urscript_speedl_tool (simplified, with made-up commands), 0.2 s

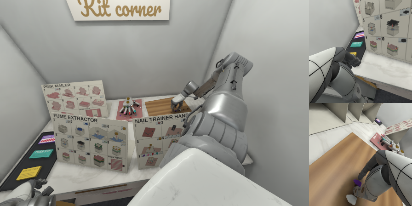R 182 628 623, 0 100 0, -96 0 -26, 11, tips 15 32 134, 17 69 136, 6 47 80, -11 44 71. L -414 527 59, 0 100 0, 80 0 -61, 104, tips 9 10 133, 25 -112 135, 6 -113 135, -11 -113 131. Base. Head -53 41. Camera 660, 0 66 75, 100 0 0

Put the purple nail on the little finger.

right: speedl(in_tool([0.000, 0.000, 0.000, 0.00, 0.00, 0.00]), a=5)
right: rq_move(245)
right: set_thumb([0.004, 0.023, -0.001])
right: set_index([-0.001, -0.028, -0.001])
right: set_middle([0.000, 0.000, 0.000])
right: set_ring([0.000, 0.000, 0.000])
left: speedl(in_tool([0.000, 0.000, 0.000, 0.00, 0.00, 0.00]), a=5)
left: rq_move(0)
left: set_thumb([0.000, 0.000, 0.000])
left: set_index([0.000, 0.000, 0.000])
left: set_middle([0.000, 0.000, 0.000])
left: set_ring([0.000, 0.000, 0.000])
set_base([0.000, 0.000, 0.00])
set_head([0.00, 0.00])
